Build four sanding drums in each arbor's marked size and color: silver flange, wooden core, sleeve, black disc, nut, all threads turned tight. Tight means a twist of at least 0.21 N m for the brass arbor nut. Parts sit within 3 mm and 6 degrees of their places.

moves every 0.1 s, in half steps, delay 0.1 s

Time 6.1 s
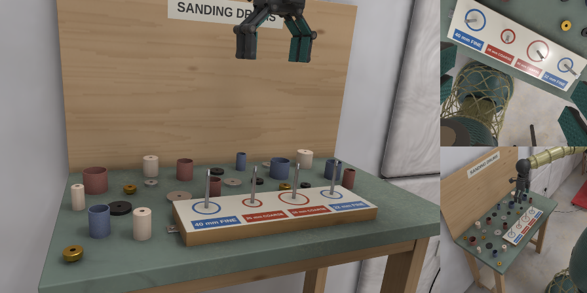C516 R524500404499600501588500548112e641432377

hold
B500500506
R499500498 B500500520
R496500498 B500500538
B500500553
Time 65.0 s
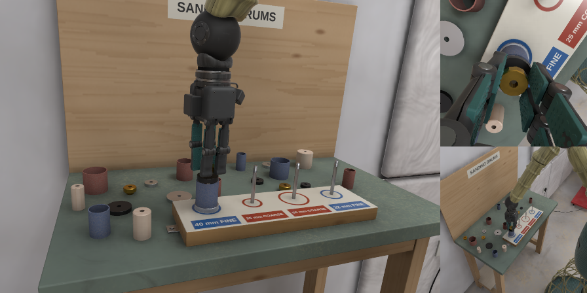C516 R495549395499600500532501405027e544388355

R501498502499610498500
R501498502499610498500e446510436
R501498502500582497500
R501498502500536497500
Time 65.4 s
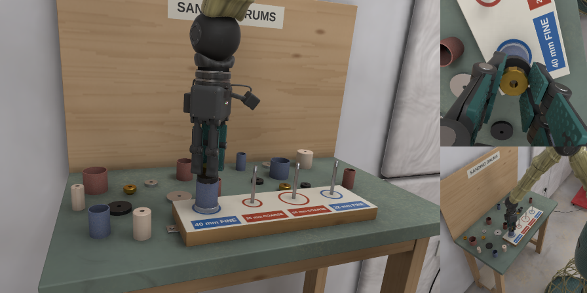C516 R495549395499600500458500409027e533390343

hold
hold
R501498502500498500513
hold
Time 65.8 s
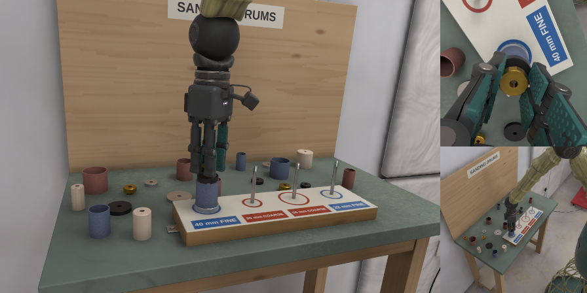C516 R495549395499600500455500411028e533390342

hold
R500500497
R500500497502490499500
R500500497500450500500e524494529
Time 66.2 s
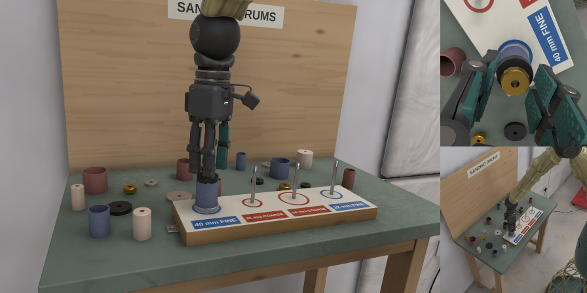C516 R496548395499600500456500410040e533390342

R500500500500412500500
R501500502500394500500e550494562
R500500500500390500500
R499500498500392500500
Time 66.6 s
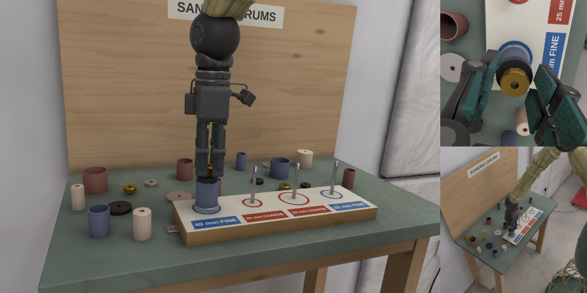C516 R496548395499600501530501405040e543388354

R499500498500392500500e550504562
R500500500500392500500
R500500500500392500500
R500500497500392500500e554514567
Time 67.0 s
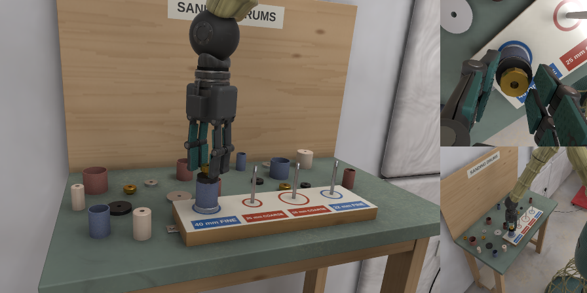C516 R496549395499600501590501457040e553389367

R499500498500392500500
R500500500500392500500
R500500500500392500500
R499498498500392500500e559532571
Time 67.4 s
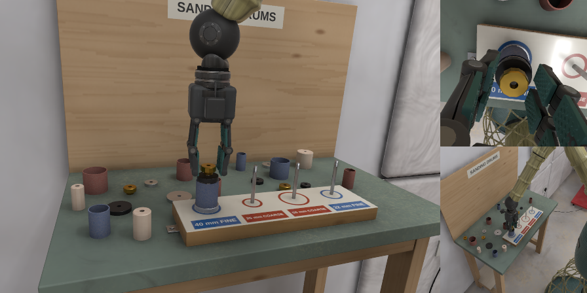C516 R496549395499600501593500536040e565394381

R499498498500392500500
R501502502500392500500
R500500500500390500500e554548567
R499500498500390500500
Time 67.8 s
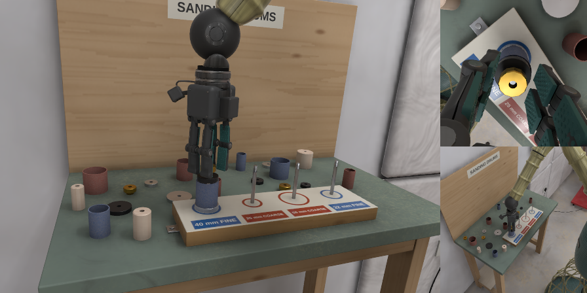C516 R496548395499600501537499593040e577402396

R500500500500392500500
R499500498500392500500e543552553
R499500498500392500500
R500500500500392500500
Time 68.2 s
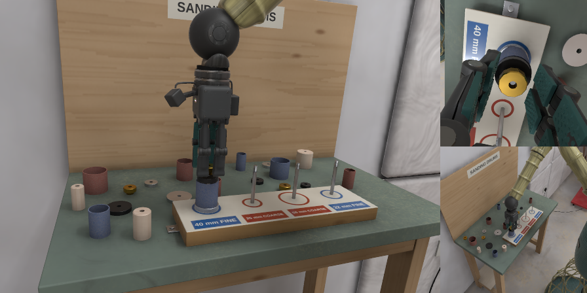C516 R496548395499600501457499590040e586413407

R499500498500392500500e531548539
R499500498500392500500
R502500499500392500500e526544533
R500500500500392500500
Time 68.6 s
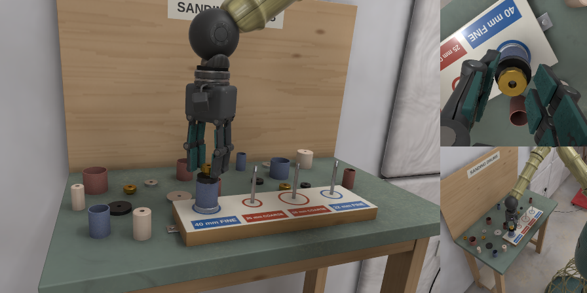C516 R496548395499600501405499530040e593423415

R499500498500392500500e521540525
R499500498500392500500
R499500498500402500500e517534520
R500500500500440500500
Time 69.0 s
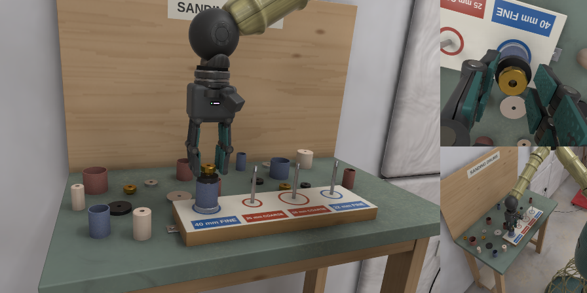C516 R496548395499600501411500455040e597430420

R500500500500478500500
hold
R500500497500500500476
R500500497
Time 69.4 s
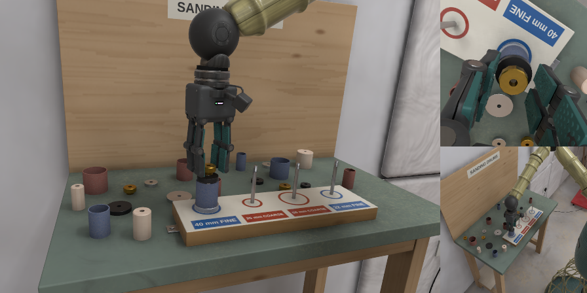C516 R496548395499600501416500446039e597431420

hold
hold
R497500500500508500500
R497500500500544500500
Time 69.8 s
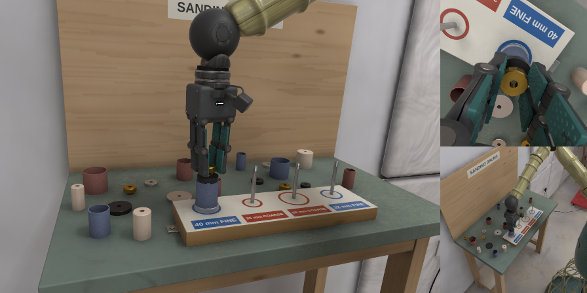C516 R496549395500600501415500447025e597431420

R497500500500582500500e489474485
R499500498500604500500
R499500498500608500500e482464479
R499498498500608500500
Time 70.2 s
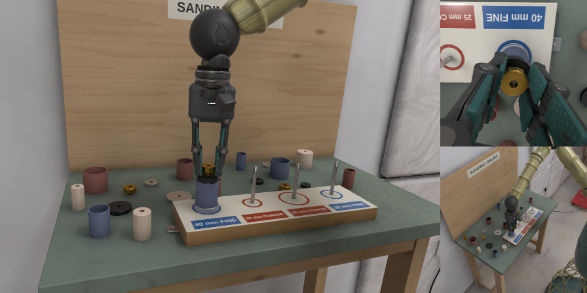C516 R496549395499600500400499505025e595426417

R497498500500610500500e477460472
R497498500500610500500
R497498500500608500500e472458466
R497498500500608500500
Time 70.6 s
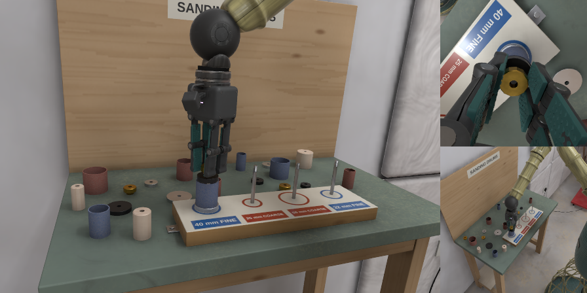C516 R496549395499600500444499583025e588416409

R497498500500608500500e464452457
R497498500502610499500e459452453
R497498500502610499500
R497498500500610500500
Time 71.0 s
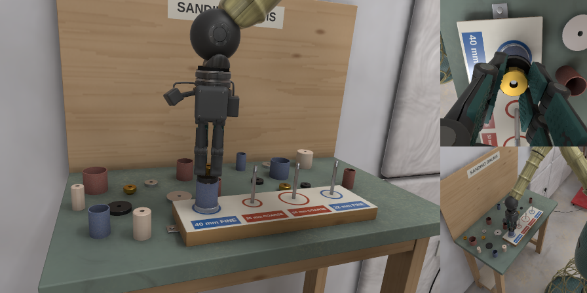C516 R496549395499600500522500598025e580405400

R497498500500610500500e450454438
R497498500499610498500
R497498500499610498500e444460434
R499498498502608499500e443464433
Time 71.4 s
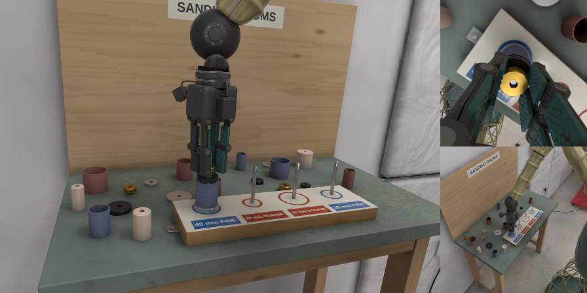C516 R496549395499600500587501550025e569396386

R500498500502608499500
R500498500502608499500
R500498500500610497500
R500498500500610497500e444482434
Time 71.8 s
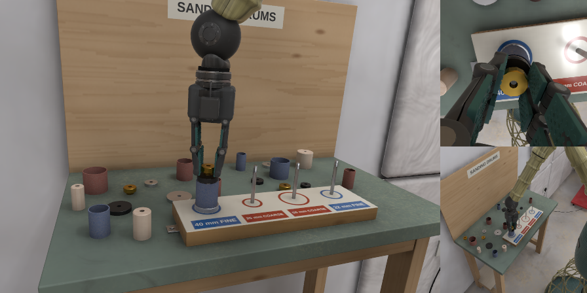C516 R496549395498600500596501471025e557390372

R500498500500608497500
R500498500500610497500
R500498500500608497500e446494433
R500498500500608497500
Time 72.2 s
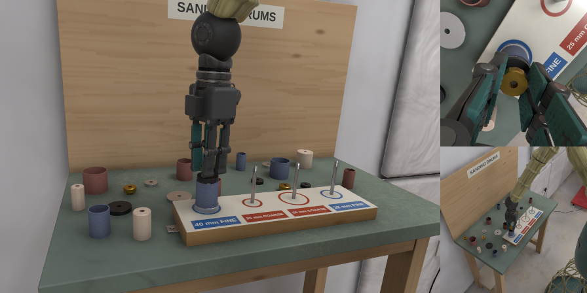C516 R496549395498600500544501410025e546388359

R500498500500608497500e447500435
R500498500500608497500
R500496500500604497500
R500496500500568497500
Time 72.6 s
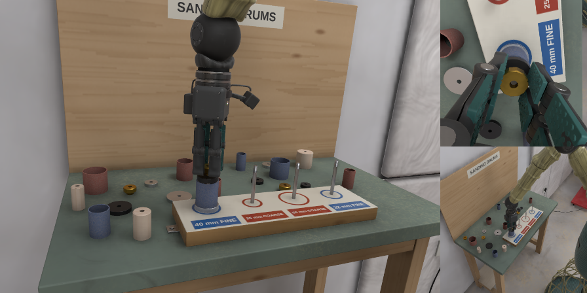C516 R496549395499600500465500406025e535389345

R500496500502524499500
hold
hold
R500496500500498500515
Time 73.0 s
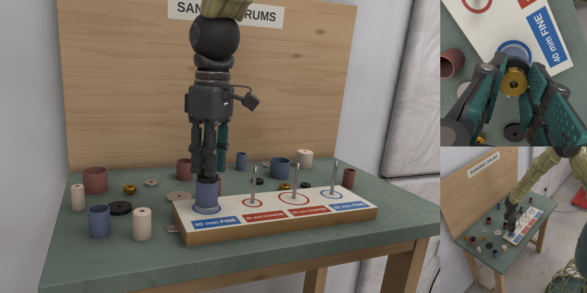C516 R496549395499600500455500411025e533390343

hold
hold
hold
R500502500502480499500e512498516
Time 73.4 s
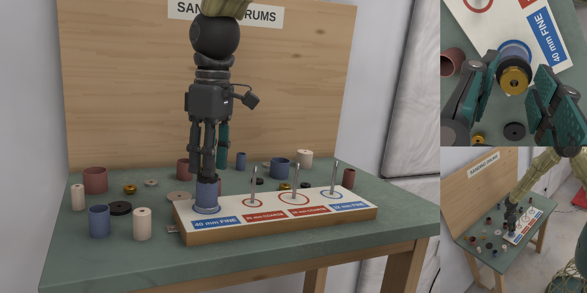C516 R496548395499600500455500410040e534389343

R500500500500438500500
R500500500500404500500
R500500500500392500500
R499500498500390500500
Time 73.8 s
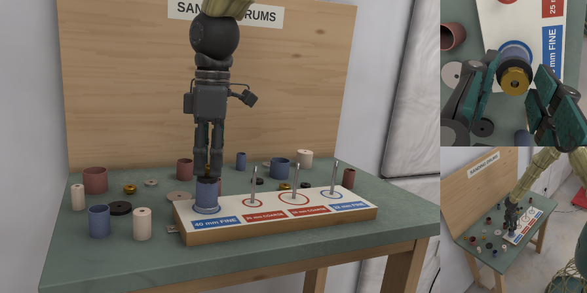C516 R496548395500600501516501401040e541388353

R499500498500392500500e556502566
R502500499498392501500
R503500500498392501500
R500500500500392500500
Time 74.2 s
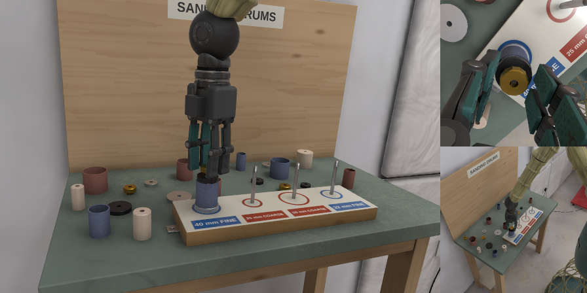C516 R496548395499600500583501444040e553389367

R498500497500392500500
R499498498500392500500e555520569
R500500500500392500500
R501500502500392500500
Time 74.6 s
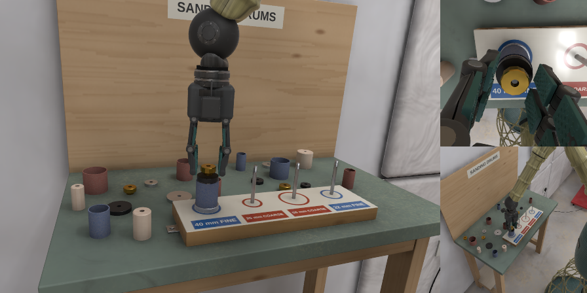C516 R496548395500600501597500523040e564393380

R499500498500394500500e558536569
R498500497500392500500
R500500500498392501500
R501500502498390501500e553548563
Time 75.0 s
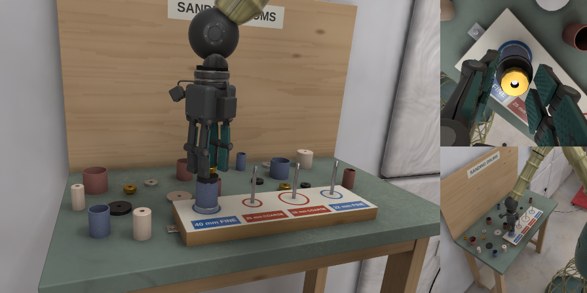C516 R496548395499600500551500586040e576402395

R500500500500390500500e551550559
R499500498500392500500
R499500498500392500500e540548548
R499500498500394500500
